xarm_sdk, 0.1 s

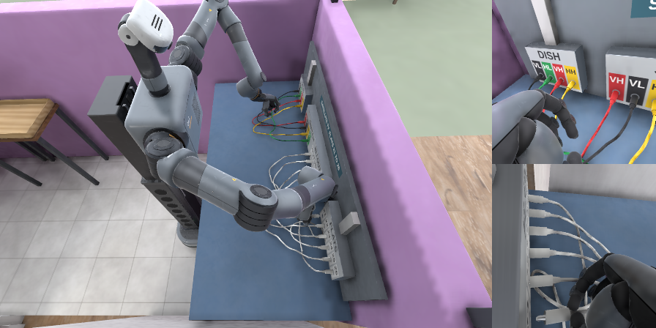R 565 -260 63, 38 9 -92, -56 -77 -30, 0, tips 14 37 108, 24 51 109, 6 45 63, -14 43 56. L 443 264 138, 25 -33 -91, -67 -74 8, 7, tips 17 -30 107, 25 -62 109, 6 -44 75, -13 -40 66. Base. Camera 333 -569 984, -3 53 -85, 100 -1 -4
right.set_servo_cartesian([564.6, -260.4, 63.3, -161.7, -14.3, -40.5])
right.set_gripper_position(0)
right.move_thumb(14.2, 36.6, 107.7)
right.move_index(24.3, 51.1, 109.5)
right.move_middle(5.6, 45.3, 63.0)
right.move_ring(-13.5, 42.5, 56.1)
left.set_servo_cartesian([443.1, 263.9, 137.9, 174.8, -23.6, -40.0])
left.set_gripper_position(58)
left.move_thumb(17.2, -30.1, 107.3)
left.move_index(25.4, -62.5, 108.6)
left.move_middle(5.6, -43.7, 75.0)
left.move_ring(-13.1, -40.2, 66.4)
base.move(0.0, 0.0, 0.0)

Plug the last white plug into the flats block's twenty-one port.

right.set_servo_cartesian([565.7, -260.2, 63.3, -161.7, -14.3, -40.5])
right.set_gripper_position(2)
right.move_thumb(18.2, 44.5, 104.5)
right.move_index(23.3, 44.2, 105.1)
right.move_middle(5.6, 44.8, 63.3)
right.move_ring(-13.4, 42.4, 56.4)
left.set_servo_cartesian([443.2, 264.0, 137.8, 174.8, -23.6, -40.0])
left.set_gripper_position(59)
left.move_thumb(18.0, -29.5, 108.0)
left.move_index(25.0, -62.6, 108.3)
left.move_middle(5.6, -43.7, 75.3)
left.move_ring(-13.4, -40.1, 66.1)
